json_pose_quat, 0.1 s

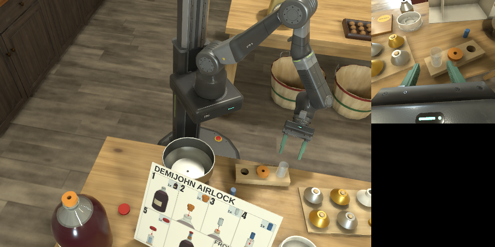R 539 97 105, 54 -62 -58, -75 -66 0, 61. Base. Camera 1065 -638 1118, -60 31 -73, 43 90 3
{"arm": {"position": [0.539, 0.097, 0.105], "rotation": [0.192, 0.808, -0.367, 0.419], "gripper": 0.061}, "base": [0.000, 0.000, 0.000]}

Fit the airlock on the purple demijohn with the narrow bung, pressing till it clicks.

{"arm": {"position": [0.540, 0.100, 0.102], "rotation": [0.189, 0.810, -0.364, 0.420]}}
